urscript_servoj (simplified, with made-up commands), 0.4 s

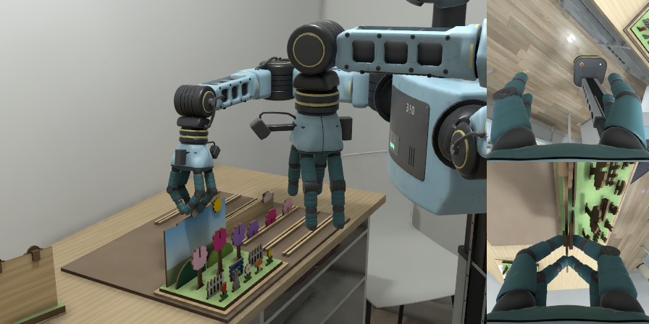R joints 90 41 -89 93 -87 79 90, 525 -131 169, 8 19 -98, -79 61 5, 6, tips 19 -11 130, 19 11 130, -19 5 130, -19 -5 130. L joints 0 124 20 119 -51 89 -56, 363 306 335, 0 0 -100, 0 -100 0, 112, tips 19 66 131, 19 -66 131, -19 -66 131, -19 66 131. Torso joints 746. Base. Camera 569 1188 676, -11 -95 -30, -99 12 -1
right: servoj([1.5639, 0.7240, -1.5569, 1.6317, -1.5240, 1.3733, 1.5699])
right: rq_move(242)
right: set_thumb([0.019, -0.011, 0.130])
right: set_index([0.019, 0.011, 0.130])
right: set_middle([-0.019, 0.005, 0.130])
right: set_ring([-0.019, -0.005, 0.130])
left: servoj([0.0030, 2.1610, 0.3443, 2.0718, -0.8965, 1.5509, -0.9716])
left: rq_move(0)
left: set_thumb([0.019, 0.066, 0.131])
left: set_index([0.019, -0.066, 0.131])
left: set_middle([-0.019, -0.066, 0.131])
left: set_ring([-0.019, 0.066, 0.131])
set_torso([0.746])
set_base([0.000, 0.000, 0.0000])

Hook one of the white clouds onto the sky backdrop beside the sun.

right: servoj([1.5227, 0.8038, -1.5280, 1.6736, -1.5178, 1.2750, 1.5216])
right: rq_move(255)
right: set_thumb([0.019, 0.013, 0.117])
right: set_index([0.019, -0.028, 0.102])
right: set_middle([-0.019, -0.030, 0.101])
right: set_ring([-0.019, 0.031, 0.101])
set_base([0.000, 0.000, 0.0001])
